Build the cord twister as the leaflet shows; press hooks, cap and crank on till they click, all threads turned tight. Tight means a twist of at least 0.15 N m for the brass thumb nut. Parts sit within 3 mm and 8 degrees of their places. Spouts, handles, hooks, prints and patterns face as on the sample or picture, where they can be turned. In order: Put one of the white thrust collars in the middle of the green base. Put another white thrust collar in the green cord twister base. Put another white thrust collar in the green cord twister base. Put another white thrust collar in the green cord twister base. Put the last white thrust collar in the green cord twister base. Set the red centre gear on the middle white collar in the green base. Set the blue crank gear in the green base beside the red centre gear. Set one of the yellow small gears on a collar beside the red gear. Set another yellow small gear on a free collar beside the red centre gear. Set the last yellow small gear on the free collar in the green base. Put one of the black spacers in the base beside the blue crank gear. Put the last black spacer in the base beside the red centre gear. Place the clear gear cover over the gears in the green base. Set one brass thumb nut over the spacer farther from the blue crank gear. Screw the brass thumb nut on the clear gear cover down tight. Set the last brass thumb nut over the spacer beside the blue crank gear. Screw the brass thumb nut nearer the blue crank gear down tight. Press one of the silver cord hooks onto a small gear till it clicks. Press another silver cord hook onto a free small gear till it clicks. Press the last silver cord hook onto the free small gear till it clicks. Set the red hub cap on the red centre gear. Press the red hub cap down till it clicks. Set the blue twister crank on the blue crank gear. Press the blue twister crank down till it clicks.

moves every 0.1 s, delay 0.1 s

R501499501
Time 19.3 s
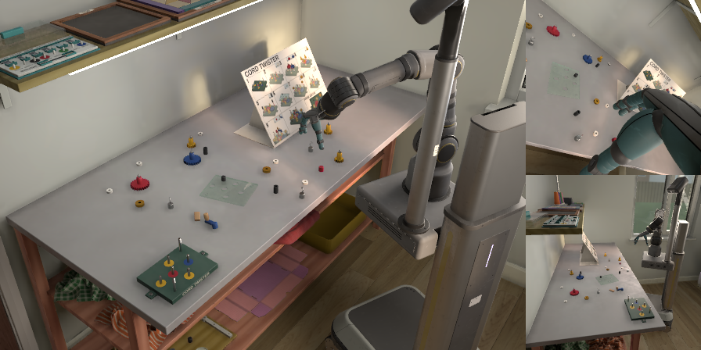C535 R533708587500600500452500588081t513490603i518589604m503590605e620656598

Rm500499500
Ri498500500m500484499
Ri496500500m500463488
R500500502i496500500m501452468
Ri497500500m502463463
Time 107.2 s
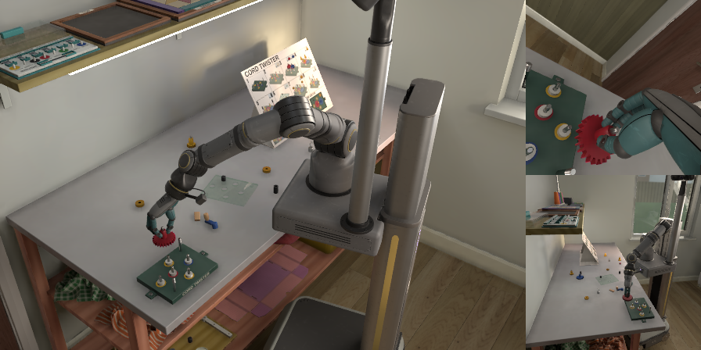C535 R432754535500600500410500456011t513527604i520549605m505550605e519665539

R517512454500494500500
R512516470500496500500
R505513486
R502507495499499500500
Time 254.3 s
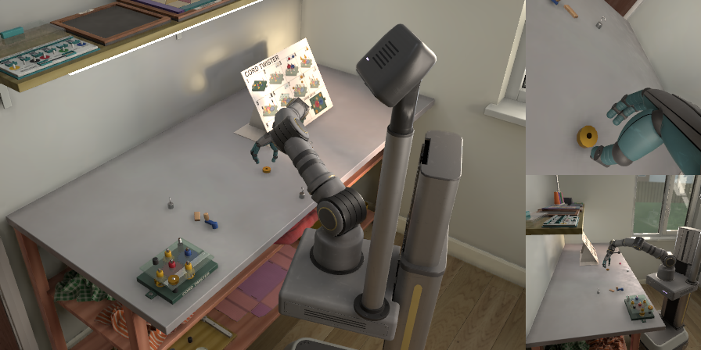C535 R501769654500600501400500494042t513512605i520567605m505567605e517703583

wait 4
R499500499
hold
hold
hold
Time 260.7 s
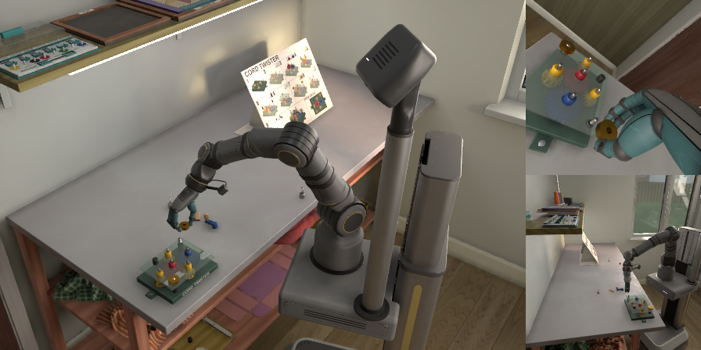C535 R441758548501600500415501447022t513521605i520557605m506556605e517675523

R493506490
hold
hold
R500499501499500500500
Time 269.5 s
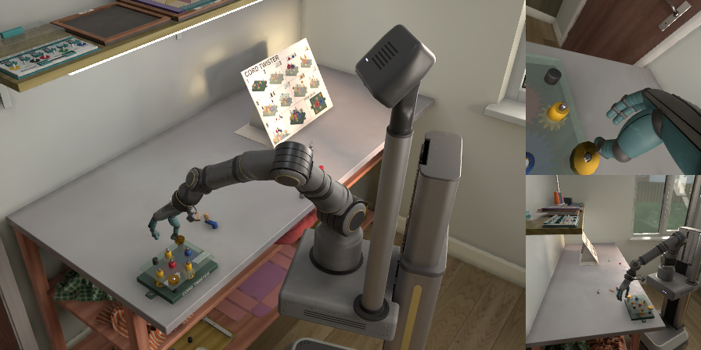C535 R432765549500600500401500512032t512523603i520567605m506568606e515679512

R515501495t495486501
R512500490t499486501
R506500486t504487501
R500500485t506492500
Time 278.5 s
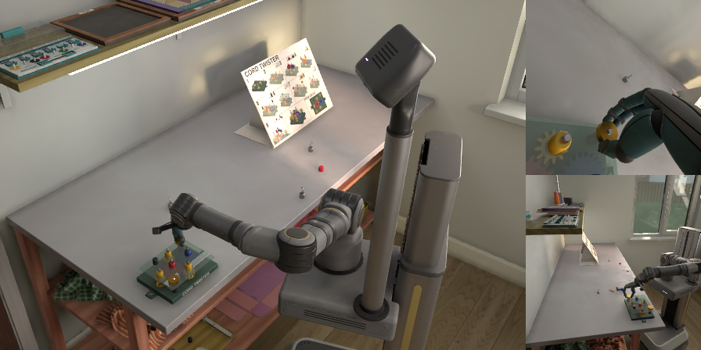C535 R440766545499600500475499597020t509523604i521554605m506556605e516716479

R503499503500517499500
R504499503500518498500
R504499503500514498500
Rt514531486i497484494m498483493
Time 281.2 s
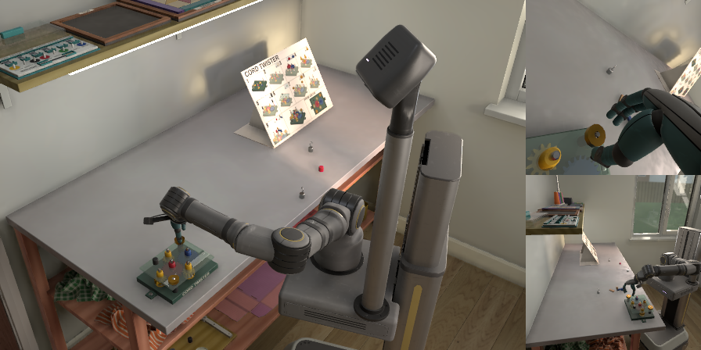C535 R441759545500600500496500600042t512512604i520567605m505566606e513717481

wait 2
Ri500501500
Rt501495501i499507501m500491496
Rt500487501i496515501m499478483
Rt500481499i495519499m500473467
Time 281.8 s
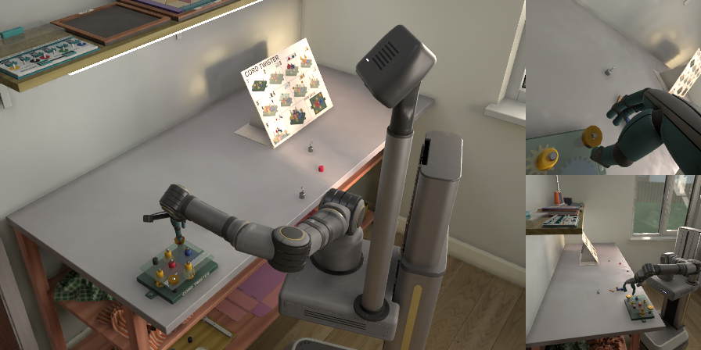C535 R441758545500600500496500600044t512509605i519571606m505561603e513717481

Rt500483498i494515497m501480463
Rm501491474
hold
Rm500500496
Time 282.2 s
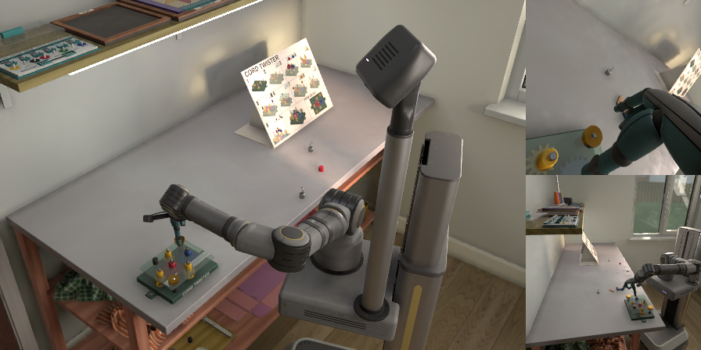C535 R441758545500600500496500600059t512491604i513588604m505537565e513717481

hold
Rm500500499
R499500504500498500500t501510501i500494501
R498500508500494500500t500515501i500489501
R496501515500489500500t500515501i500488501
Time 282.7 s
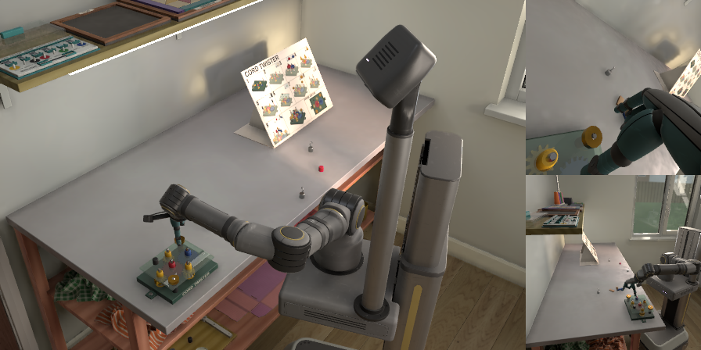C535 R440758547500600500492500600045t513501605i513579606m505537562e513716481

R494501522500483500500t500512500i500492499
R493502528500479500500t500512500i500492499
R492502531500476500500t500513500i500490500
R492502532500475500500t500512500i500488500
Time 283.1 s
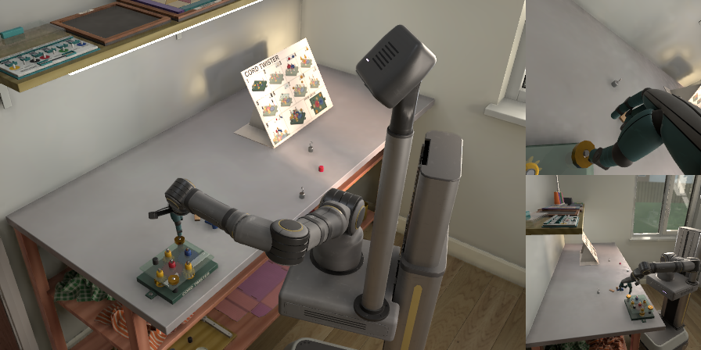C535 R438759555501600500468500595025t513515605i513568606m505537562e511711484

R492502532500475501500t500509500i500488500e492473520
R492502532500476501500t500499500i500496500
R492502531500476501500t501508498i501490498m500500499
R491502531500475500500t500501500i500497500m500501500
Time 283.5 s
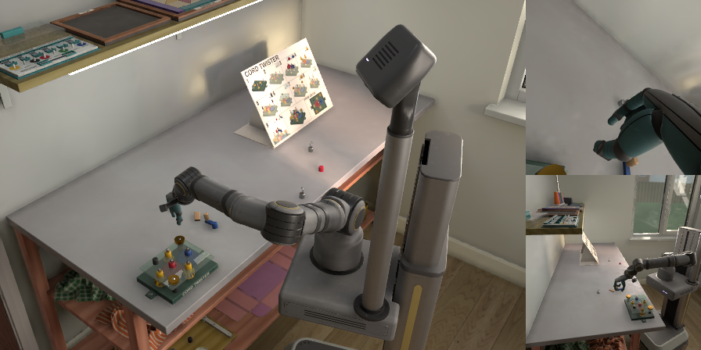C535 R435760564500600500446500584016t513519605i513559605m505536562e508701491

R492502532500475500500t500504499i500495499m500501500
R492502532500475500500t501514496i502486496m500500498
R492502532500475500500t500501500i500499500m500499500e493471550
R491502531500475500500t501511497i501490497m500499499e493477551
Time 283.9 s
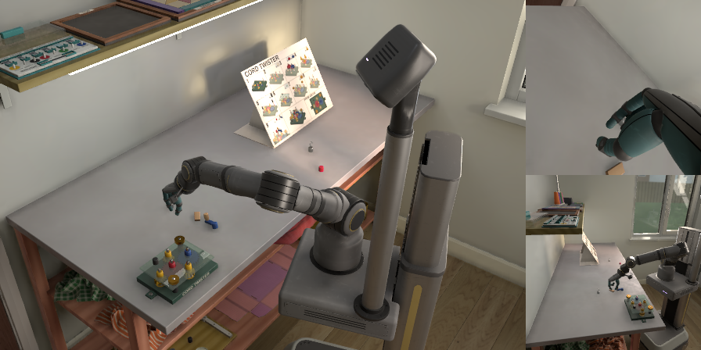C535 R432761576501600500422501563002t513528603i514550604m505536561e506690506

R491502532500475500500t499494502i498507502m500500501e493484551
R491502532500475501500m500500501e493490550
R492501532500475501500
R492501531500475501500
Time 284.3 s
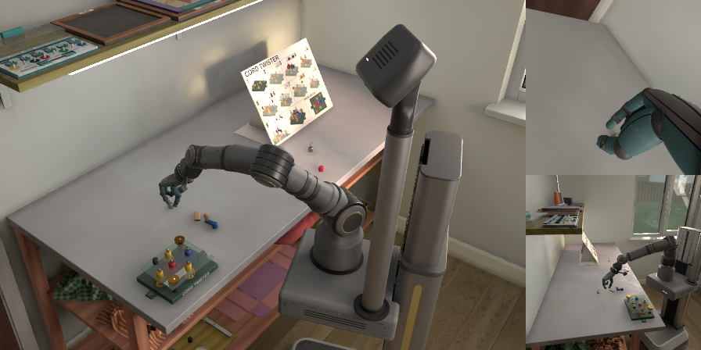C535 R429762586500600500407500538009t513524604i513554605m505536562e503686523

R492502531500475500500
R492503531500475500500t500499500
R492504532500475500500
R493506528499478501500
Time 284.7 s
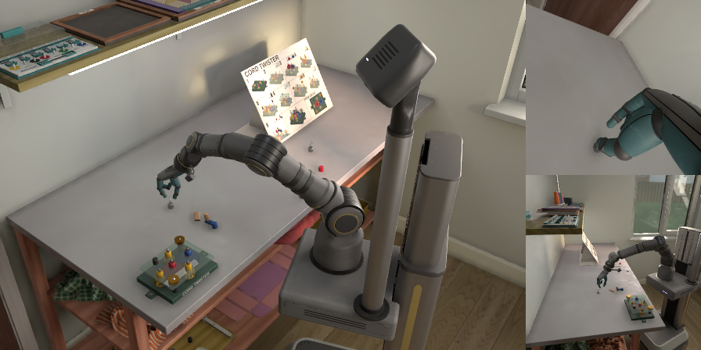C535 R426763595501600500401501513010t513523604i513555605m505536562e499690538

R494507522499482501500
R496507514500488501500
R498504508500494500500
hold
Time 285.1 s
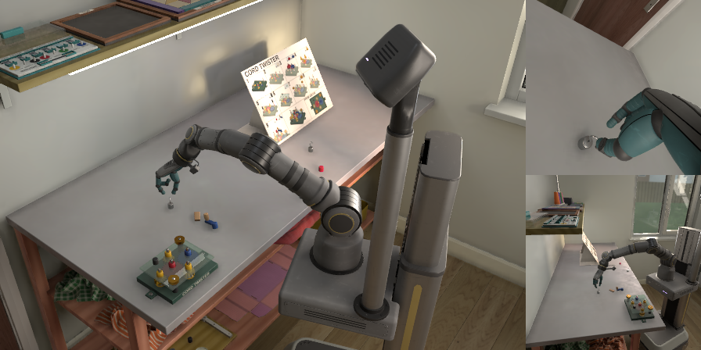C535 R424765601500600500400500496010t513523604i513555605m505536562e496695546

hold
hold
R501505499500502500500
R502510498501503500500
R502517497500503500500
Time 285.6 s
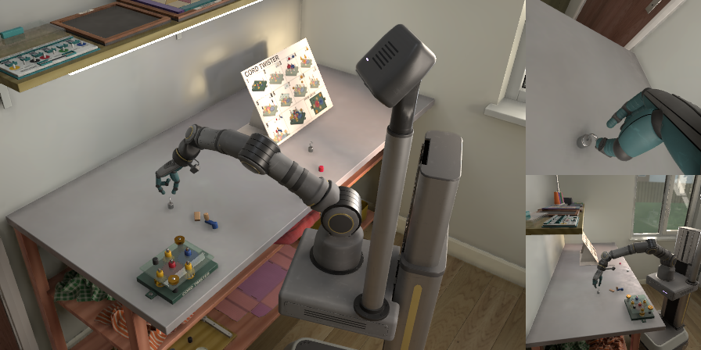C535 R425766601500600500400500498010t513523604i513555605m505536562e496695546

R501520498e496506497
R501519499500501500500e495507499
R500515500e496506499
Re498503500
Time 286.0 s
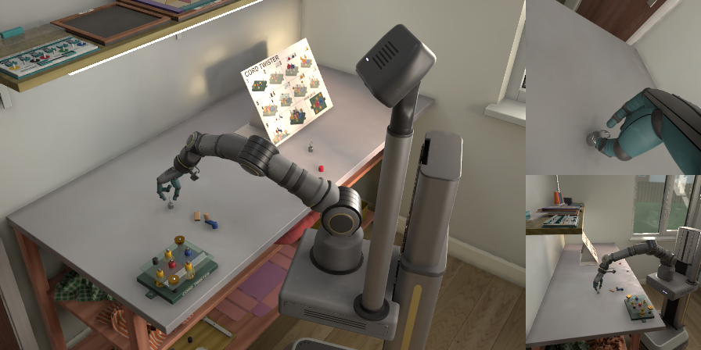C535 R425772601500600500400500499010t513523604i513555605m505536562e495697546

R500504501
hold
hold
hold
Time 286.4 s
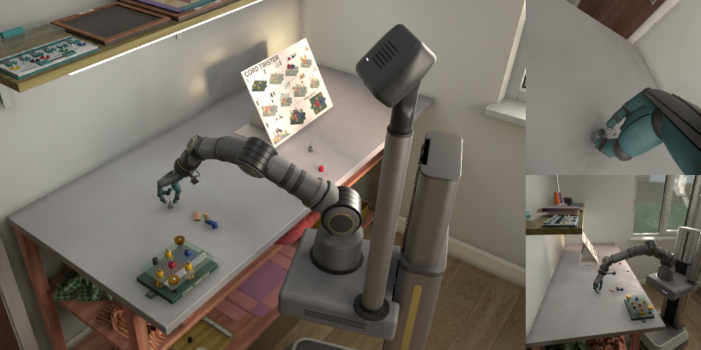C535 R425774601500600500400500499010t513523604i513555605m505536562e495698546

Rt500502500i500499500
Rt500504500i500496500
Rt500504500
Rt500504500i500496500
Rt500504500i500496500
Ri500496500
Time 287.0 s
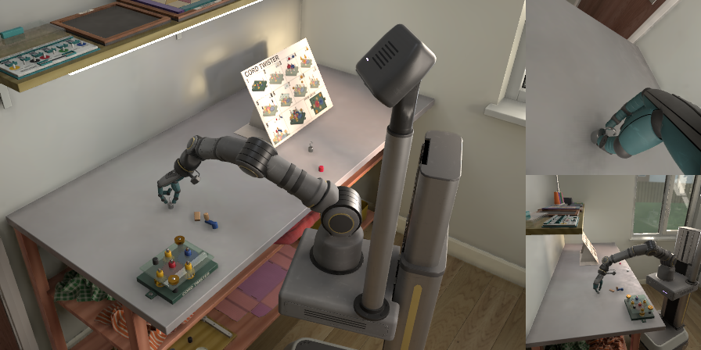C535 R425774601500600500400500499003t513528604i513550605m505536562e495698546

Rt500504500i501496500
Rt500504500i501496500
Rt500504500i501496500
Rt500504500i500496500
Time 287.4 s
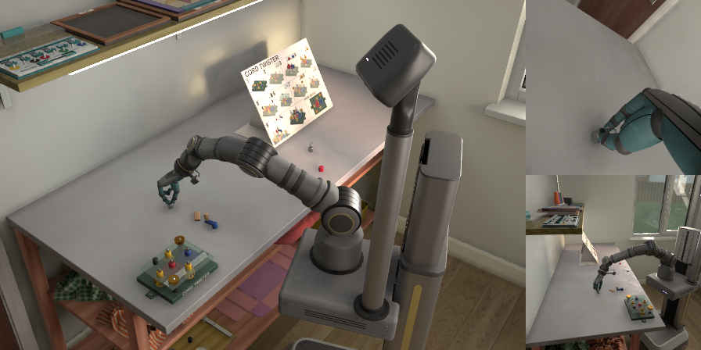C535 R425774601500600500400500499000t513532604i514547605m505536562e495697546

Rt500502499i500498499
Rt500505498i500495498m500500498
Rm500500497
Rt501506498i501494498
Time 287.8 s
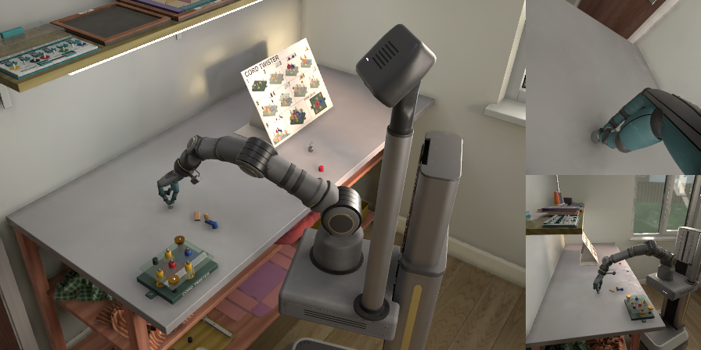C535 R425773601500600500400500499000t513532604i514545605m505536561e495697546

Rm500500497
Rm500500497
R500498500
R500492499
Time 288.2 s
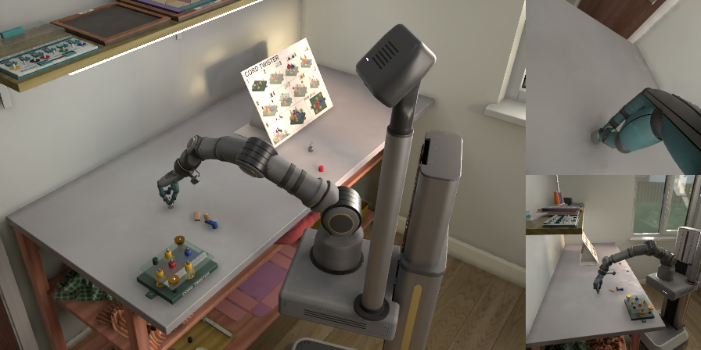C535 R425773601500600500400500499000t513533604i514545605m505537557e495697546

R501485495m500501498
R502477481
R504474464
R506475448500499500500
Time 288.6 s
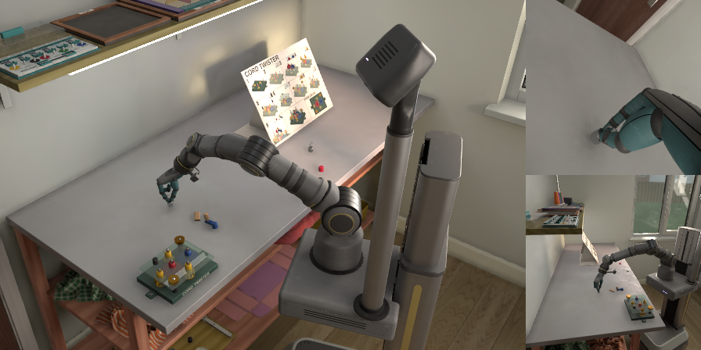C535 R425769598500600500400500499000t513533604i514545605m505537556e497692542

R507478439e524468460
R507481435500498500500e527471461
R507483434e529474464
R507483434e532476468
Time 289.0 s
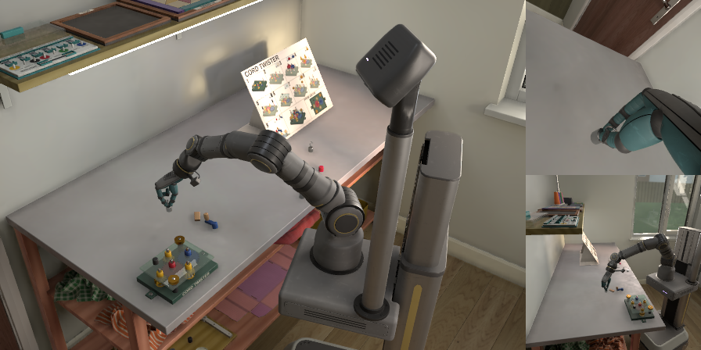C535 R427761578500600501400500498000t513533604i514545605m505538556e506682529

R508483435499498500500e533478472
R507483434e534480476
R507484435e534483479
R507485435500499499500e532487480
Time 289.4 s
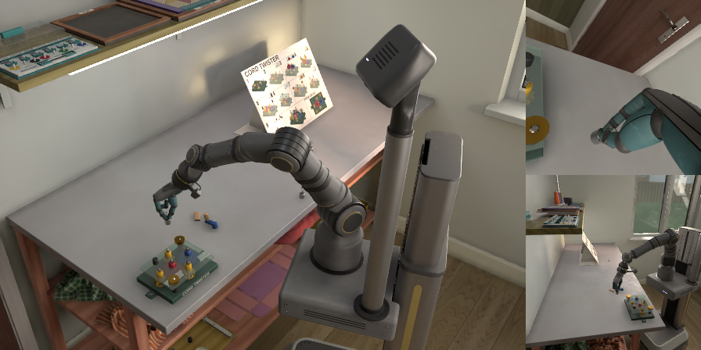C535 R430756555499600500400499496000t513533604i514545605m505538556e518675520

R507488438500498499500e529490482
R505495449
R504503464
R502505481
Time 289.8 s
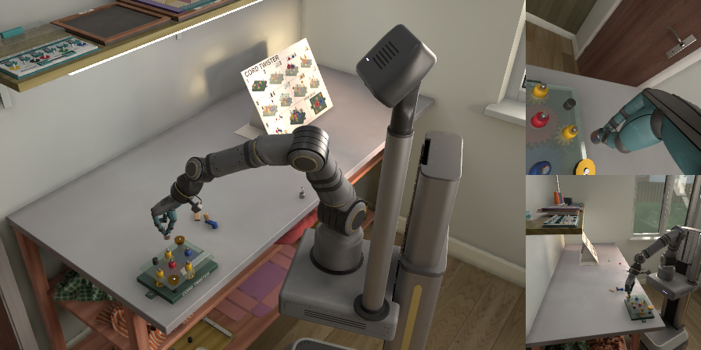C535 R432752536500600500400500495000t513533604i514545605m505538556e525672515

hold
hold
hold
R500503501499501502500
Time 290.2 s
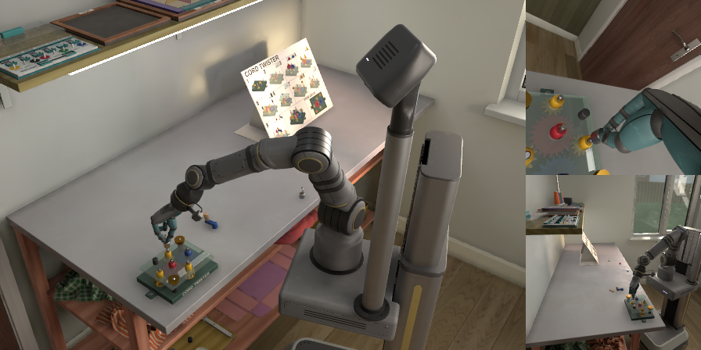C535 R433754532500600500400500495000t513533604i514545605m505538556e526672515

R500506502498501504500
R501509502498502504500
R501510503
R501511502
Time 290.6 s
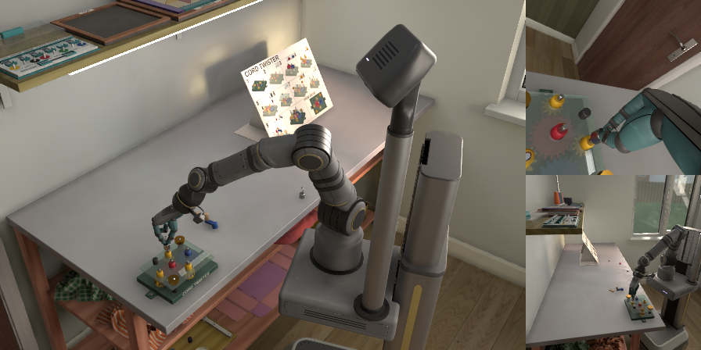C535 R433756532496600498400496496000t513533604i514545605m505538556e526672517

R500512501
R500509501
hold
hold
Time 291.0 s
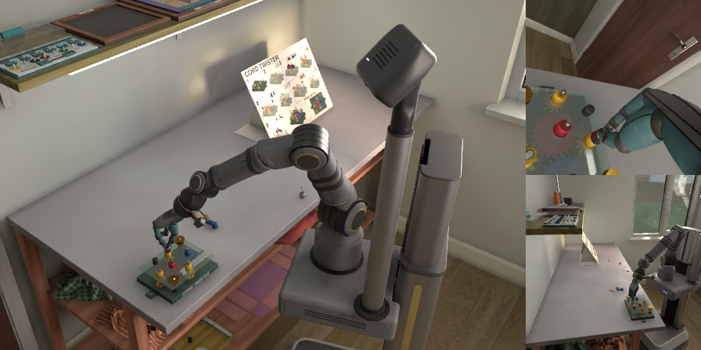C535 R433758532496600498400496497000t513532604i514545605m505538556e525672517

R500504501500500500500
hold
hold
hold
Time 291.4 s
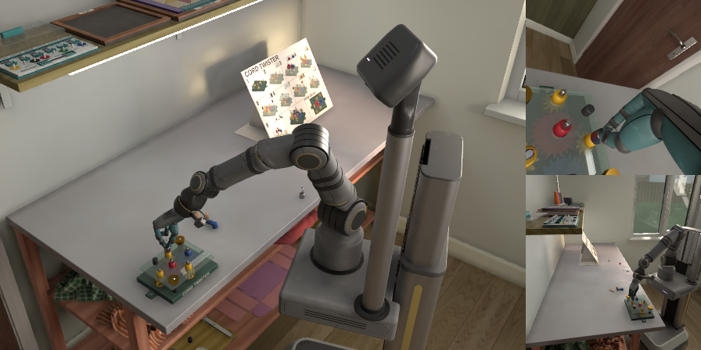C535 R433759533495600498400495497000t513532604i514545605m505538556e525672518

R500507500
R500511500
R500514500
R500517500500499499500
R500517500
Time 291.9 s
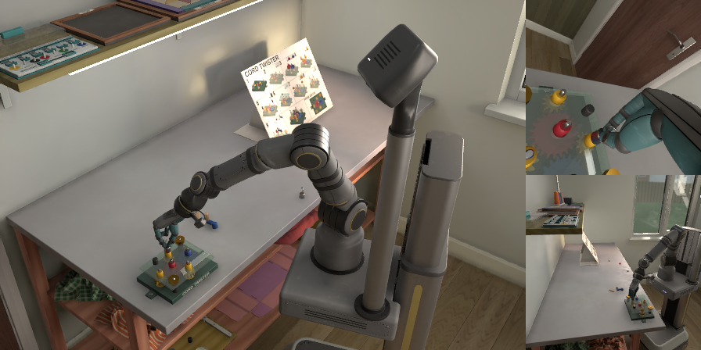C535 R433759533495600498400494497000t513533604i514546606m505538556e524672518

hold
hold
hold
hold
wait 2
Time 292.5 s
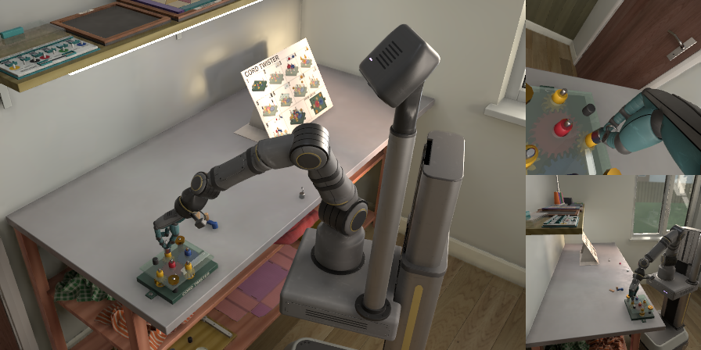C535 R433759533495600498400494496000t513533603i514546606m505538556e524672518

hold
hold
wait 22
R499508500t500504499i501495498m500499501
R499502500t500498500i500501499m500499503
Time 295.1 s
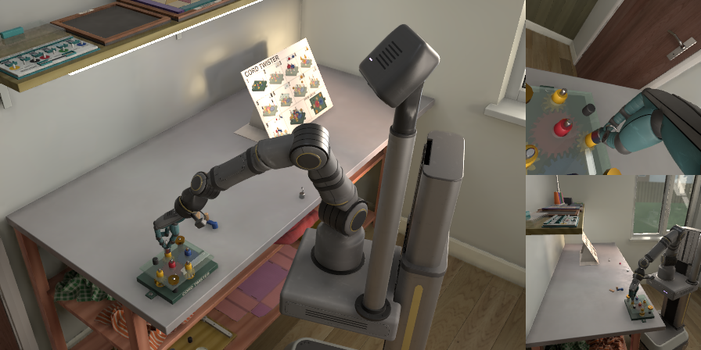C535 R433759533495600498400495496000t513533603i514546606m505537556e524672518

R499500500t499492501i499507500
R500500500t500490501i499509500
Rt500490501i499510500m500500502
R501498500t500491501i500505500m500500502
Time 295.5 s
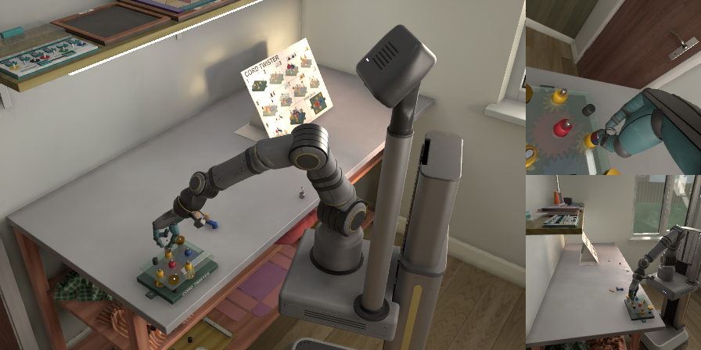C535 R433759533496600498400496496007t513526604i513554605m505537559e525672518

R500490501
R503481504t500499500m500500502
R513477516500499500500t500501500m500500502
R525479532500498500500t500502500e526487522
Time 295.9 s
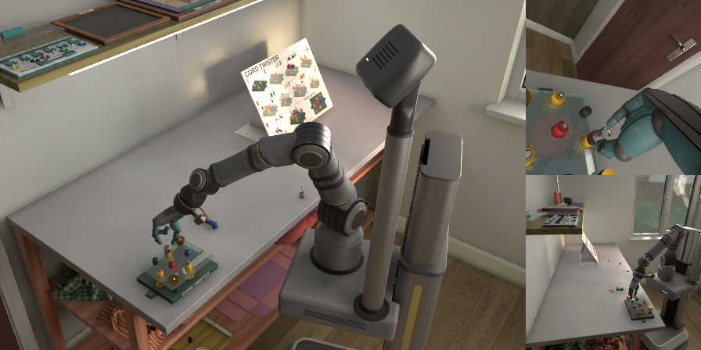C535 R434754534496600498400496496012t513521604i513556605m505536561e528670519

R536488545500498499500
R541497551500498499500m500500501
R543504552500498499500
R543507553501497499500
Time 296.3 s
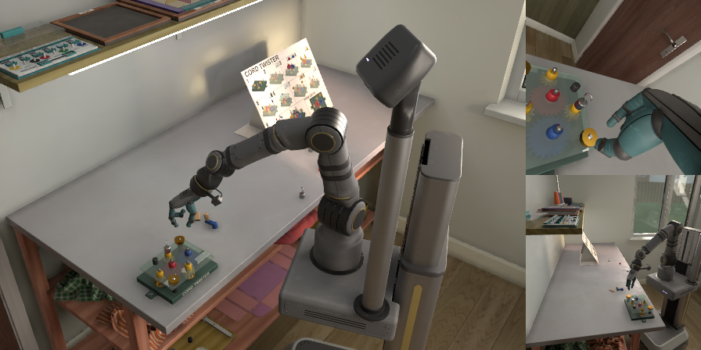C535 R447751549496600498400496493011t513523605i513556605m505536562e537666531

R544508553
R544508553501497498500
R544507553
R544507552500497498500
